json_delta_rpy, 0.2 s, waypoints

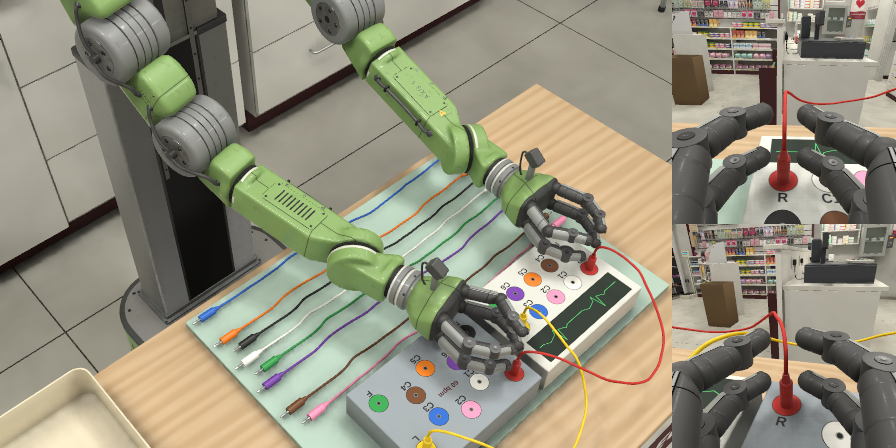R 798 -33 115, 97 23 -3, 23 -97 0, 17, tips 18 -17 147, 18 16 146, -18 18 147, -18 -18 147. L 753 196 116, 100 0 -4, 0 -100 -1, 16, tips 18 16 147, 18 -16 147, -18 -18 146, -18 18 147. Base. Camera 1128 -628 1082, -50 44 -75, 67 75 -1

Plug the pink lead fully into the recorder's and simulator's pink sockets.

{"right": {"position": {"x": -21.0, "y": -4.6, "z": 19.7}, "rotation": {"roll": -1.5, "pitch": 7.4, "yaw": -0.1}, "grip": 0.14, "thumb": {"thumb_x": 0.0, "thumb_y": -0.1, "thumb_z": 0.0}, "index": {"index_x": 0.0, "index_y": -0.2, "index_z": 0.6}, "middle": {"middle_x": 0.0, "middle_y": -2.0, "middle_z": -0.1}, "ring": {"ring_x": 0.0, "ring_y": 1.7, "ring_z": 0.1}}, "left": {"position": {"x": -20.6, "y": 0.6, "z": 19.6}, "rotation": {"roll": -0.1, "pitch": 7.5, "yaw": 0.0}, "thumb": {"thumb_x": 0.0, "thumb_y": 0.1, "thumb_z": 0.0}, "index": {"index_x": 0.0, "index_y": -0.4, "index_z": 0.1}, "middle": {"middle_x": 0.0, "middle_y": 0.3, "middle_z": -0.2}, "ring": {"ring_x": 0.0, "ring_y": -0.8, "ring_z": -0.3}}, "base": {"forward": -0.1, "left": 0.0, "turn_left": 0.0}}
